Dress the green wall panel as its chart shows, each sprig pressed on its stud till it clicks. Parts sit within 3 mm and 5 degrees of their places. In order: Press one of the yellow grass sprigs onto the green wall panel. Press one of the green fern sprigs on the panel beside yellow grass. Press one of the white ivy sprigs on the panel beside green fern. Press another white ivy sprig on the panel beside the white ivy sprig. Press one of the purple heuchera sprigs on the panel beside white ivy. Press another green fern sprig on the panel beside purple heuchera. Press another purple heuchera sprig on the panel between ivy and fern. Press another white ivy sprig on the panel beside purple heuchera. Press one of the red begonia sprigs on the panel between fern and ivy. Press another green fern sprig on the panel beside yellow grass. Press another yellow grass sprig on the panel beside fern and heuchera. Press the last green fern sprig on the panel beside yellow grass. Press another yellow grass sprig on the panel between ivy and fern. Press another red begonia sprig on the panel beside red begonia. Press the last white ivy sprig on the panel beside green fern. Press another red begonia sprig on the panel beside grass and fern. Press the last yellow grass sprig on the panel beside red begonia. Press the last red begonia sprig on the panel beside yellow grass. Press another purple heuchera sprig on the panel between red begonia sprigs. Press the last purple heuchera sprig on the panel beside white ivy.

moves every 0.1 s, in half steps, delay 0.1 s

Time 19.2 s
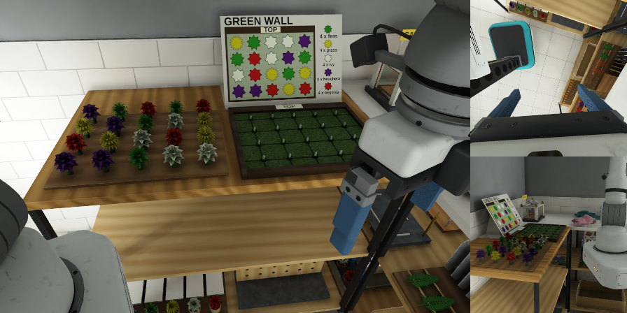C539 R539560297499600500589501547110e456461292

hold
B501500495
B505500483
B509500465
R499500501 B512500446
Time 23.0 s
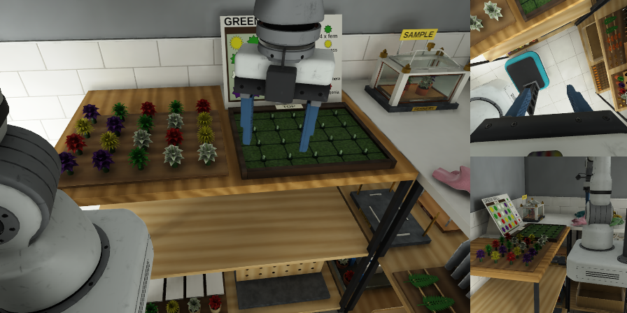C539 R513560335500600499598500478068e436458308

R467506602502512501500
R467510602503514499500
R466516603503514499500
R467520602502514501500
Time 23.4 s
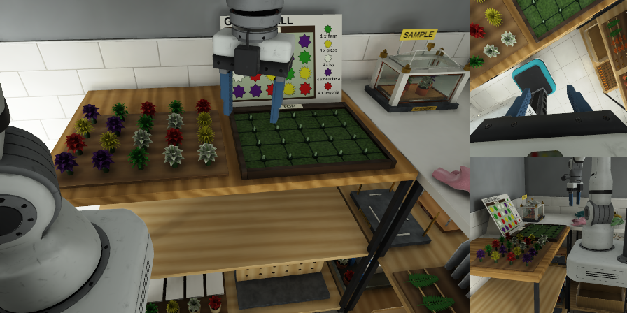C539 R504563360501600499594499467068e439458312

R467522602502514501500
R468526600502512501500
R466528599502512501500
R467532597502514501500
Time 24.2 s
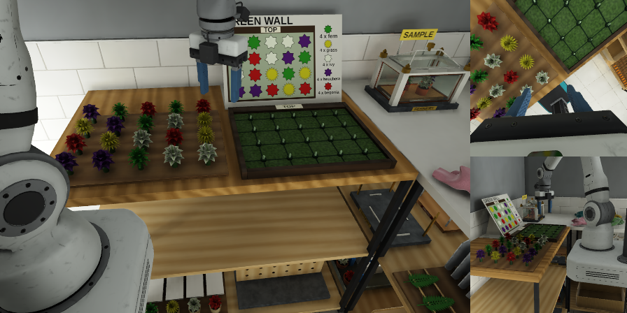C539 R490575399500600499587499450068e450462333

R469546592502514501500
R469550592502514501500
R470552590502512501500
R474550581502510501500
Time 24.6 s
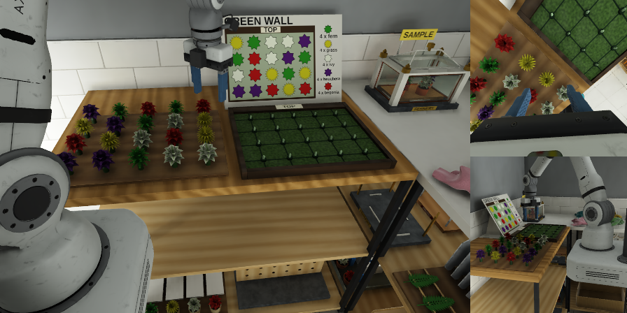C539 R483586418500600499581499441068e453469349

R479544567
R484534552503502499500
R488524539
R494512522
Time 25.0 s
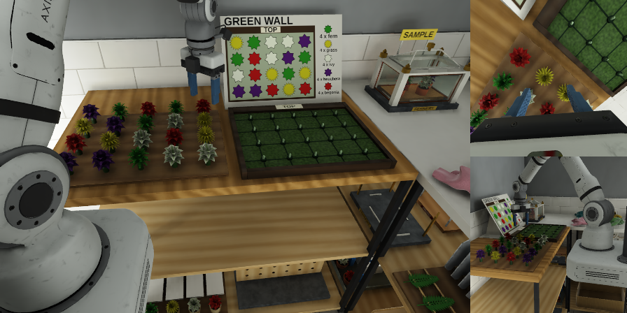C539 R478595432500600500579500438068e454478364

R499504506
hold
hold
R500500500
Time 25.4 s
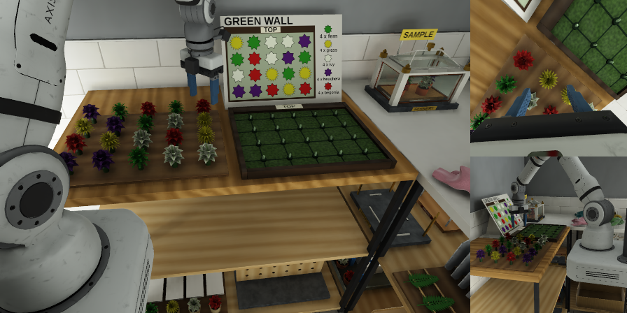C539 R478595433500600500579500438068e454479365

R500502500
R498514499
R498528499
R500532500499500502500
R500528500
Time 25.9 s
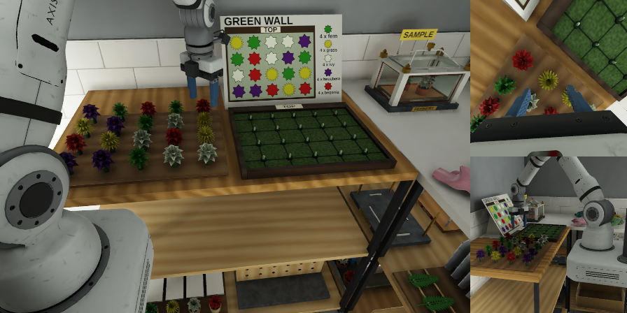C539 R478599433500600500579500438068e455481367

R498516499
hold
R500500500
hold
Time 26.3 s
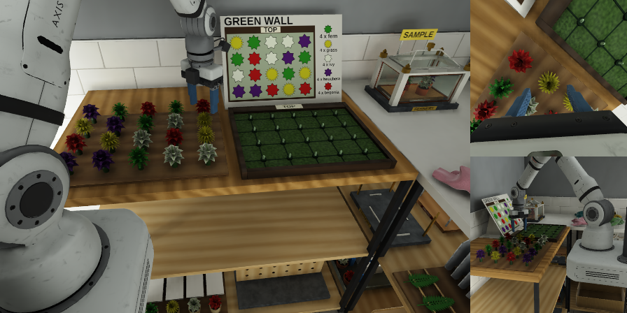C539 R478602433500600500579500438068e455481368

R500504500
R500522500
R501542498
R501552498
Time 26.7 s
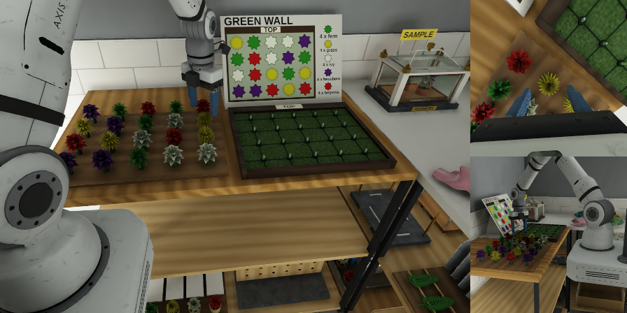C539 R478607433500600500579500438068e456484371

R500550500501500498491
R500536500
R500522500500500500500
hold
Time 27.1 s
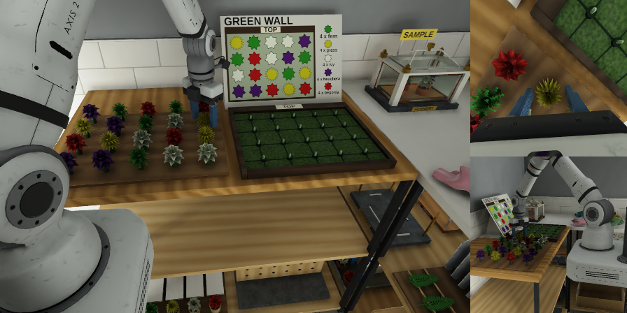C539 R478615433500600500579500438059e457488375

R500502500
R500500500500500500481
hold
hold
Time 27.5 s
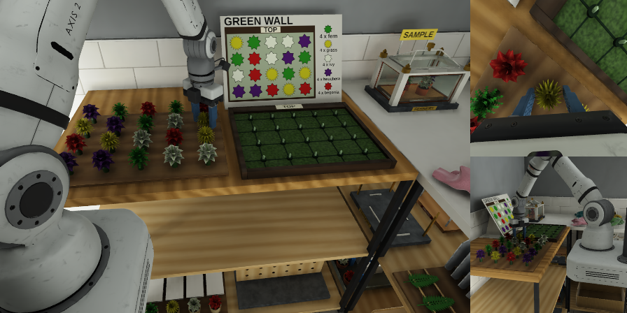C539 R478616433500600500579500438052e458488375

hold
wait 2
R500484500
R500466500
R504446500
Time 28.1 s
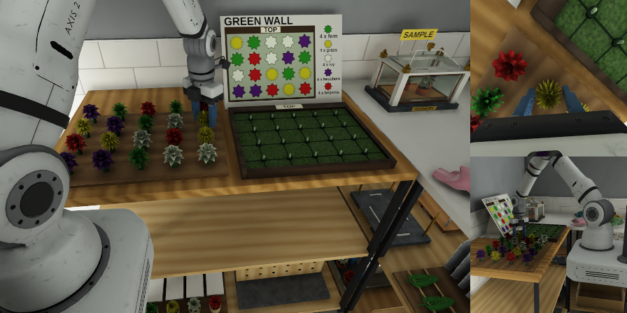C539 R478612433500600500579500438052e457486373

R512436503
R529428509
R546430515
R563442521
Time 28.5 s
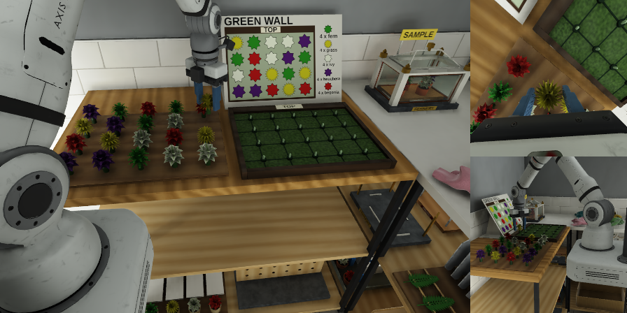C539 R484597435500600500579500438052e457481367

R576460526
R584482529
R586498528
R576512526
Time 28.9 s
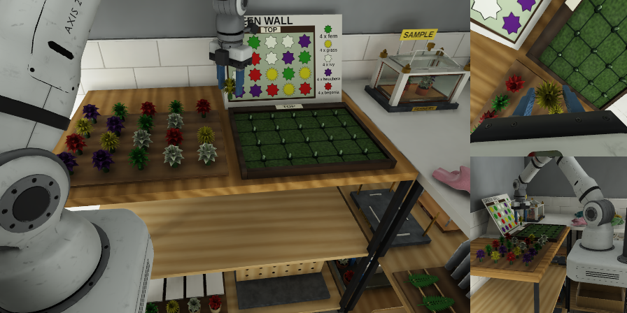C539 R499592441499600500579500438052e463485369

R565520522
R549522517
R535518510
R517510506
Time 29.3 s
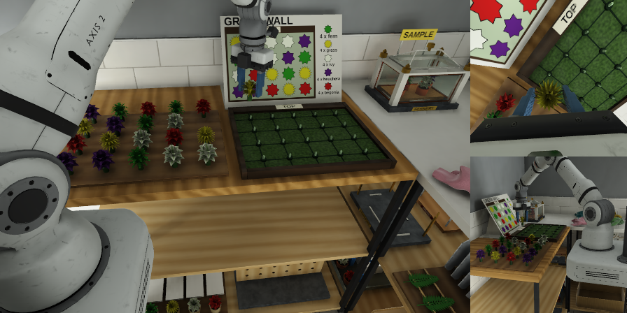C539 R513597445499600500579500438052e472494374

hold
R500500500
hold
R500504500
R498526499
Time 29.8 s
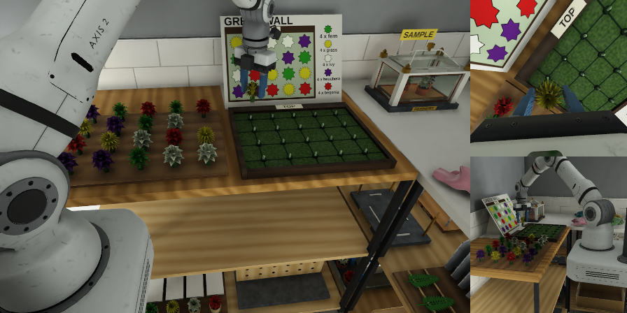C539 R513597446500600500579500438052e473495375

R497548501
R499552502
R499542502
R498532499
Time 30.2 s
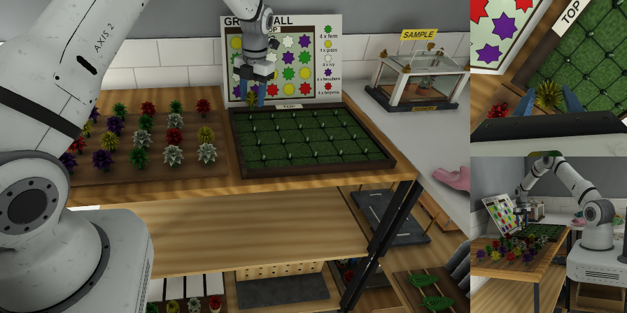C539 R513606446500600500579500438052e474499378

R498524499
R501530498
R501536498
R501526498
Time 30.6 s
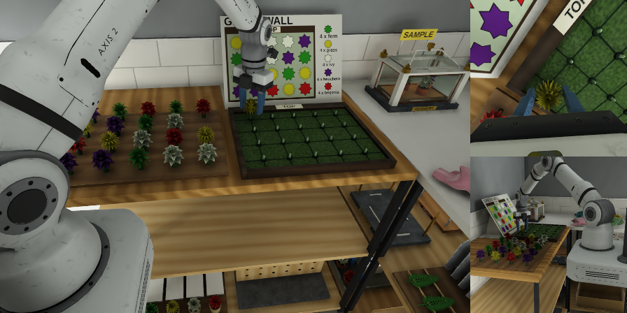C539 R513612446500600500579500438052e475501379

R501522498
R501510498
R501498498
R501494498
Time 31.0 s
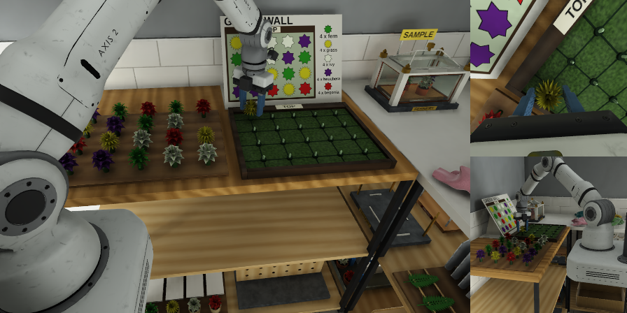C539 R513612446499600501579501438052e475502379

hold
hold
R501494498499500497516
hold
hold
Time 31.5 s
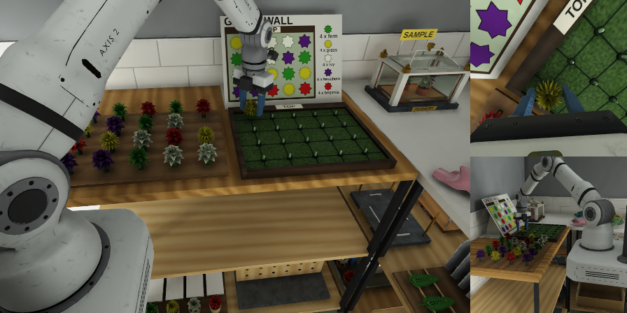C539 R513612446499600501579501438053e475501379

R501498498498500499500
hold
hold
R498498499
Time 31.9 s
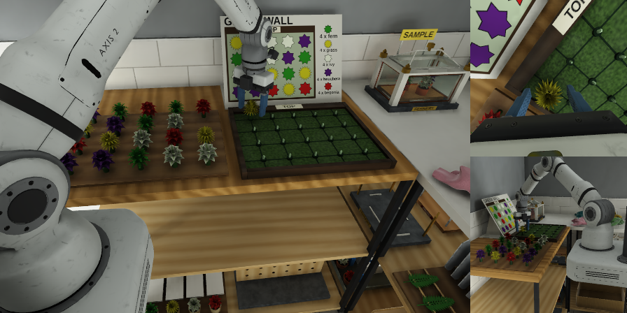C539 R513612446500600500579500438068e475501379

hold
hold
hold
R500480500
R498458499
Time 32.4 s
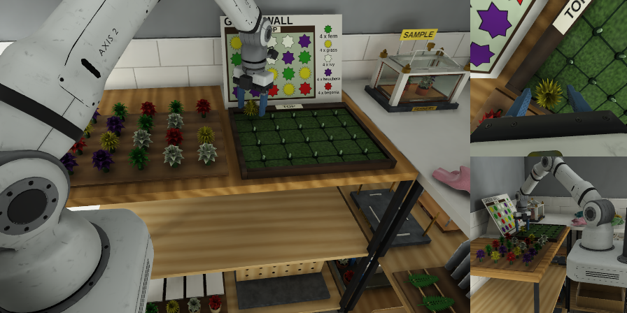C539 R513611446500600500579500438068e475500378

R482444500
R461444503
R435456506
R416470508
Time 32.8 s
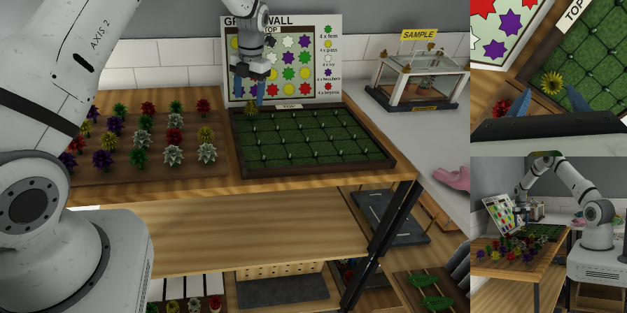C539 R509601446500600500579500438068e471495376

R405486508
R403496509
R403500509
R403500509
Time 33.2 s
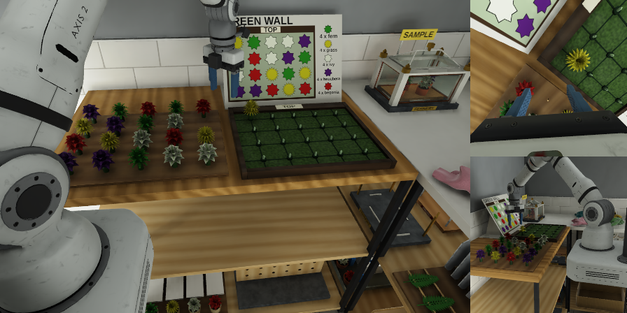C539 R489597448500600500579500438068e460489375

R403504509
R404510510
R414516508
R427518505
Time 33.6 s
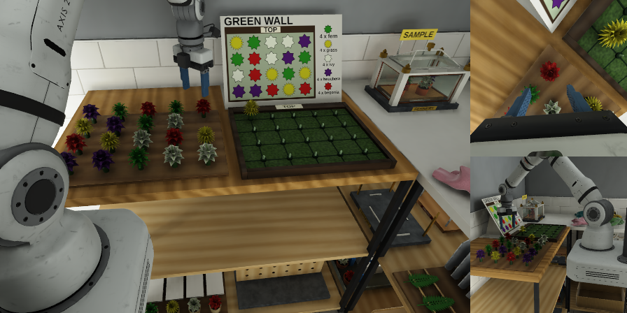C539 R466599450501600500579500438068e448486376

R445518504
R461514503
R479508501
R494502499
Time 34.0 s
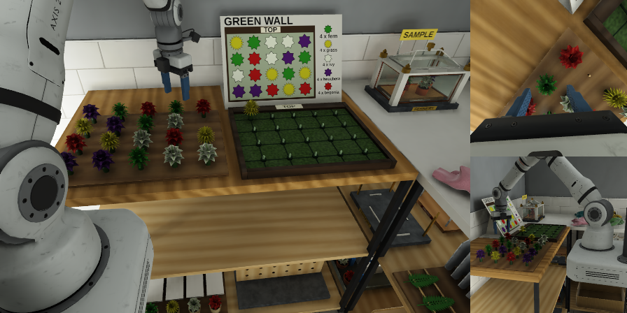C539 R455602450500600500579500438068e444487377

R500500500
hold
R500504500
R501520498
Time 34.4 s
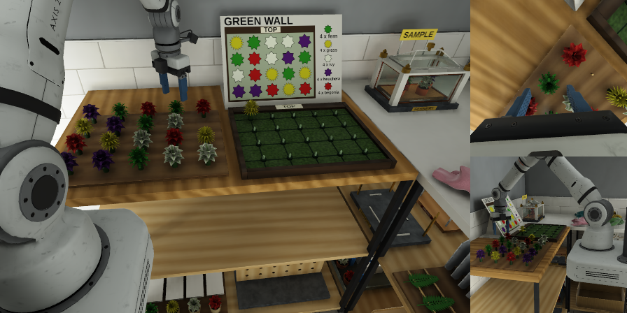C539 R454602451500600500579500438068e444487377

R501540498
R500552500
R500552500500500500492
R501538498
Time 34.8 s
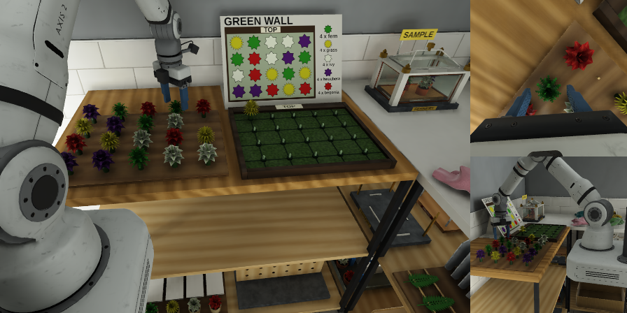C539 R455613450500600500579500438068e445492382

R501522498
R500510500
hold
hold
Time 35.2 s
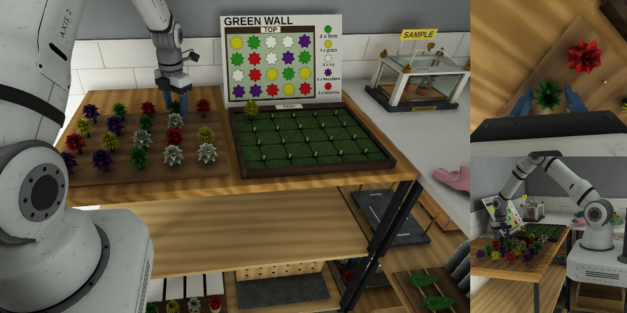C539 R455616450500600500579500438060e445494383

R500498500500500500480
hold
hold
hold
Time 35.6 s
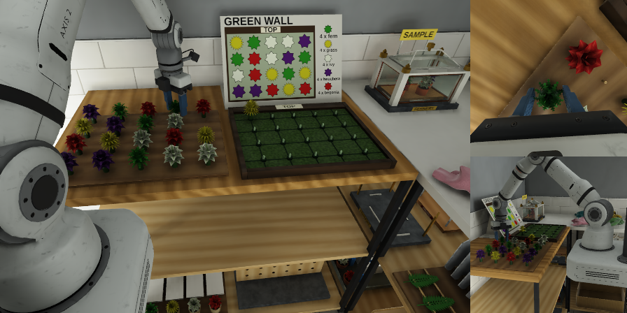C539 R455616450500600500579500438052e445494383

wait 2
R499482497
R501462498
R507442499
R517430502
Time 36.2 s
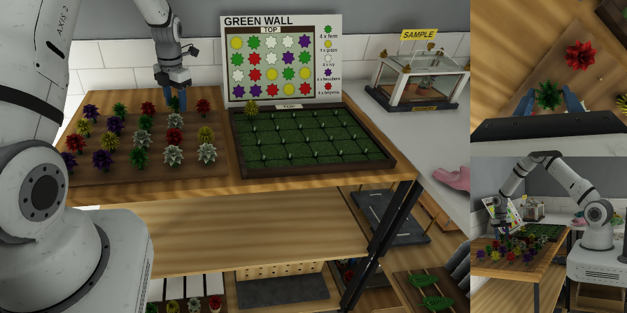C539 R455610450500600500579500438052e445491381

R537426498
R557428496
R577444497
R593468496
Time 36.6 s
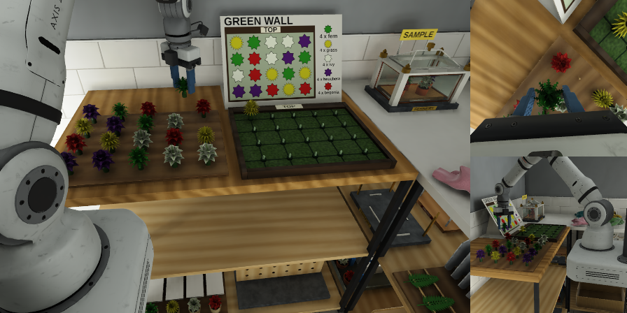C539 R467594450500600500579500438052e449485374

R602486496
R602496496
R602500496
R602502496
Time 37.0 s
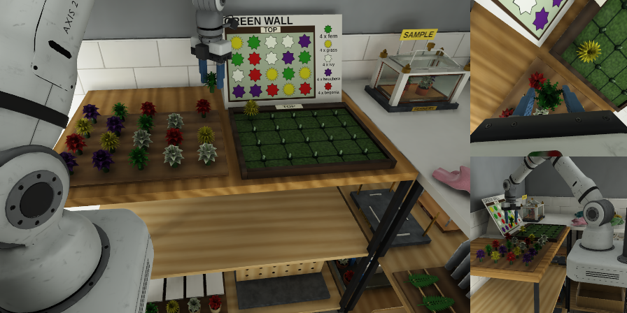C539 R489592449500600500579500438052e460488374

R602500496
R602500496
R602500496
R600504495
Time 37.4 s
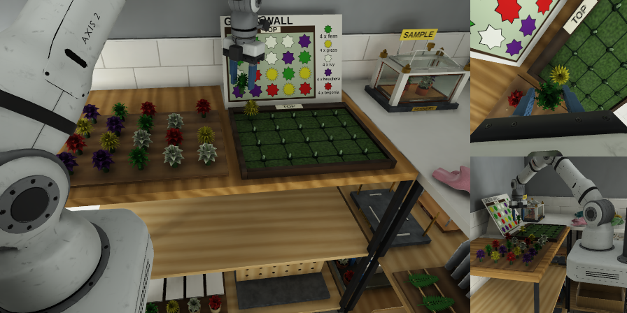C539 R511592449499600500579500438052e471494375

R588512496
R575518496
R556520498
R540520499
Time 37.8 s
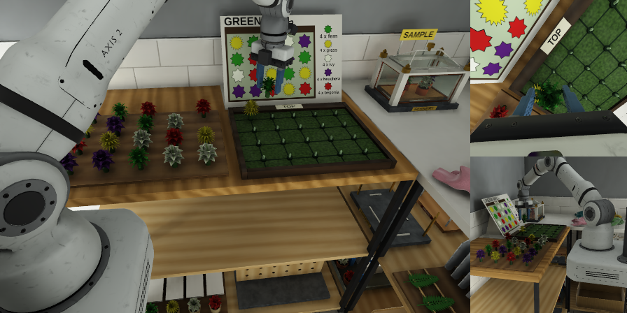C539 R528595448499600500579500438052e480502376

R521512499
hold
hold
hold
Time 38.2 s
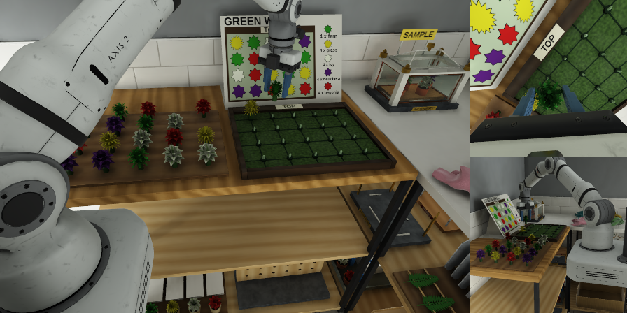C539 R530597448500600500579500438052e482504377

R499526502
R499550502
R499554502
R499542502
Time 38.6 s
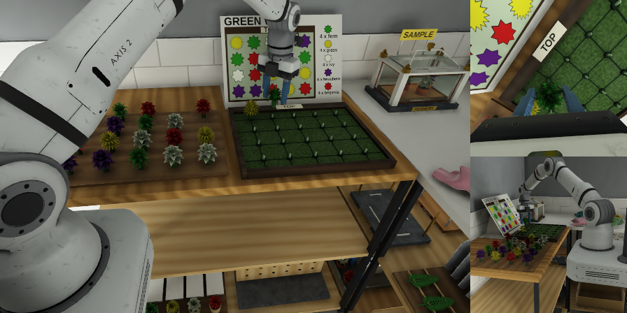C539 R530605448500600500579500438052e483508379

R500530500
R500526500
R500528500
R498534499
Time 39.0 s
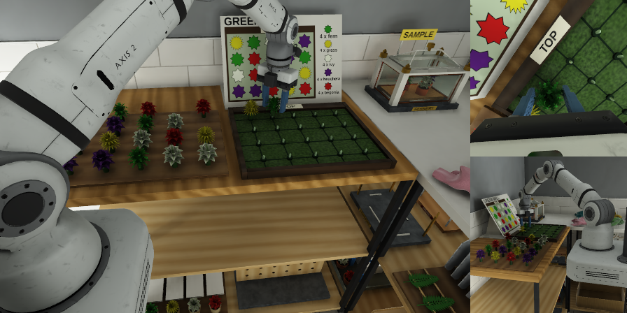C539 R530612449500600500579500438052e484511380

R500526500
R498522499
R498508499
R498496499
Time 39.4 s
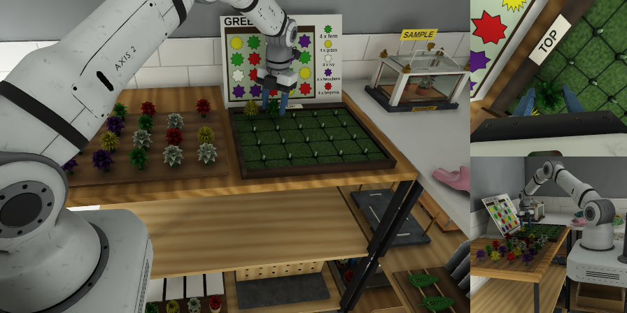C539 R530612448501600500579499438052e484511380

R498494499
hold
hold
R498492499501500503516
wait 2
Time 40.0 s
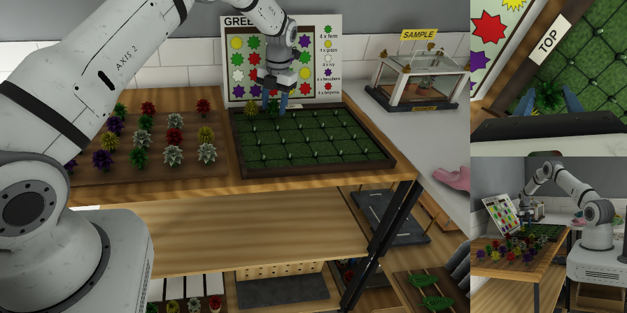C539 R530612449501600500579499438054e483511380

hold
hold
R500502500
hold
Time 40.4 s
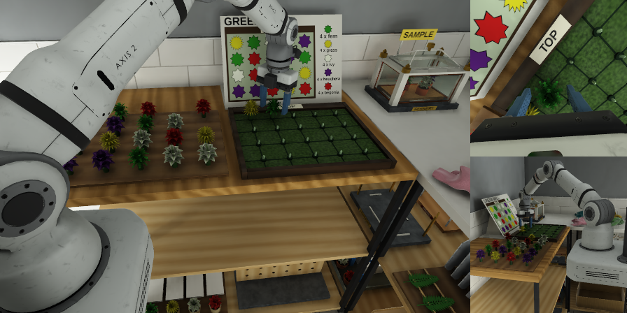C539 R530611448500600500579500438068e484510380

R500500500
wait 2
R500478500
R496454498
R478440494
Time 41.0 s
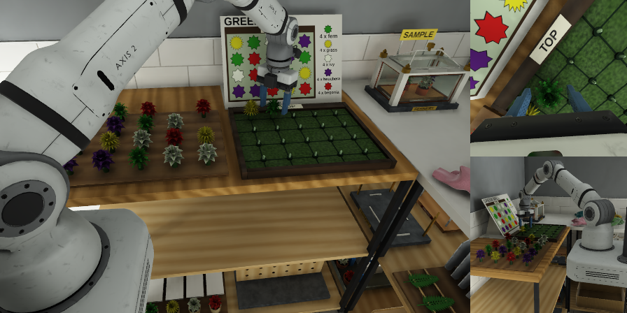C539 R530608449500600500579500438068e483508379

R456442490
R430456484
R410474479
R398490477
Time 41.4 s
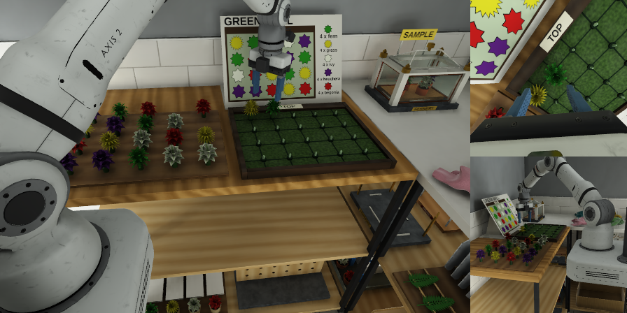C539 R521598446500600500579500438068e477499375

R396496477
R397498475
R399500476
R398500477
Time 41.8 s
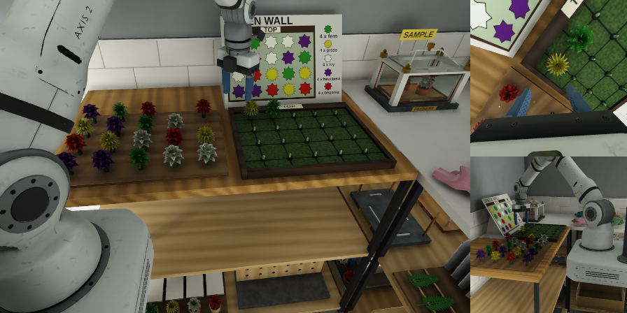C539 R496597440500600500579500438068e462485370

R398500477
R397502475
R399508476
R410514479
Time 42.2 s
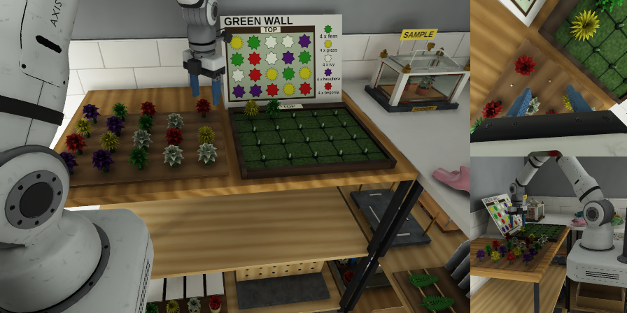C539 R477597435500600500579500438068e454480367

R425520482
R443520486
R458516491
R478508496
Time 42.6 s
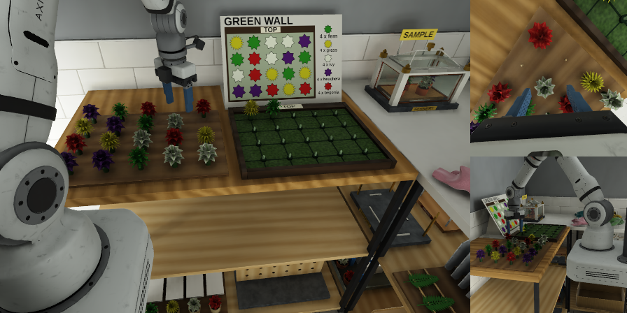C539 R460601431500600500579500438068e446478366

hold
hold
hold
R501522498
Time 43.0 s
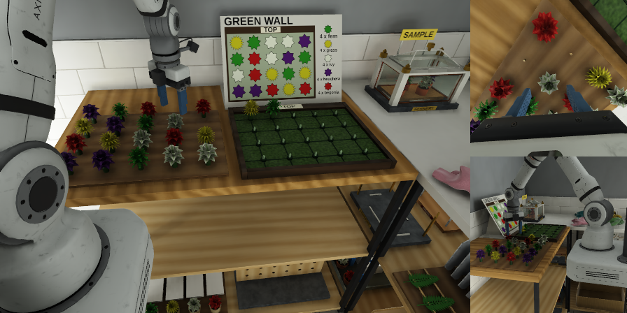C539 R457602431500600500579500438068e445478366

R502544496
R501554498
R500550500500500500492
R498538499
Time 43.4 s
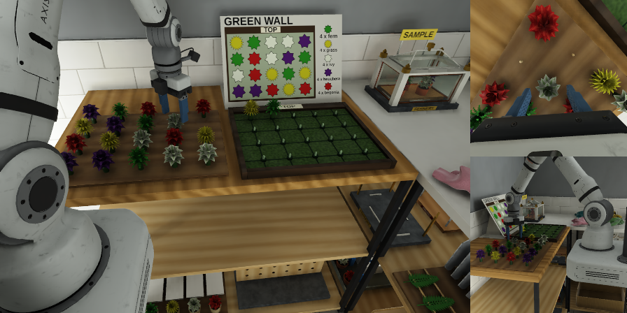C539 R457610430500600500579500438068e446481370

R500524500
hold
hold
R501500498500500500481
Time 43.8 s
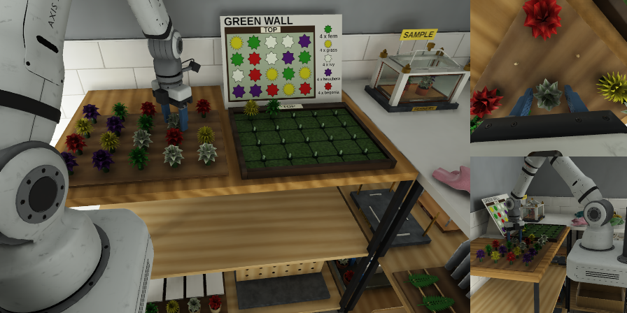C539 R457616430500600500579500438060e447484374

hold
R500500500
hold
hold
hold
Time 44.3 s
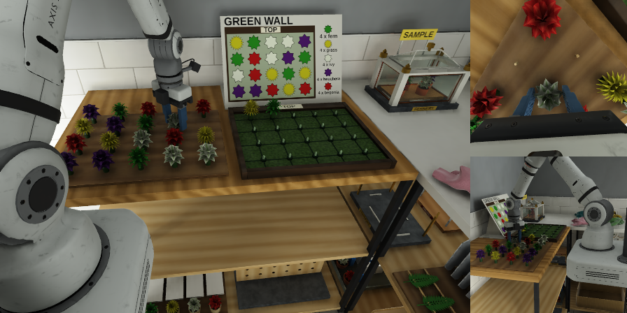C539 R457616430500600500579500438051e447484374

R500482500
R500460500
R506440501
R519428502
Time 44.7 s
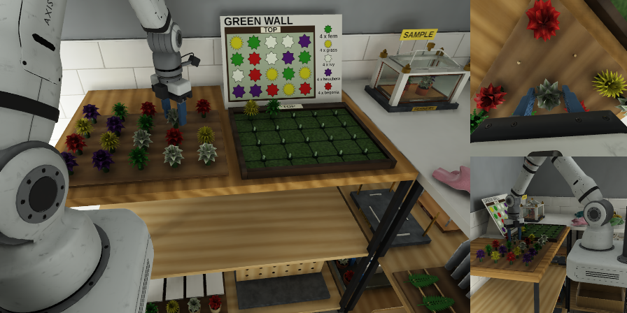C539 R457610430500600500579500438051e446482371

R540422508
R563426512
R585448517
R599472521
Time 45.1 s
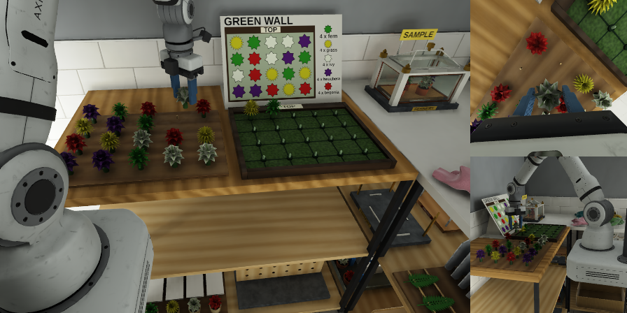C539 R470593433500600500579500438051e450477364

R604490523
R605498522
R605500522
R605500522
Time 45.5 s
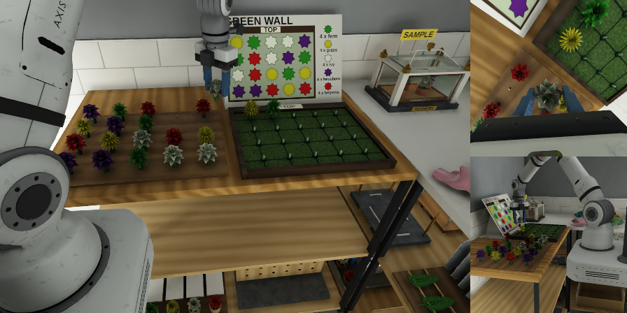C539 R493592438499600500579500438051e461483367

R605500522
R605500522
R607500522
R607500522501500498500
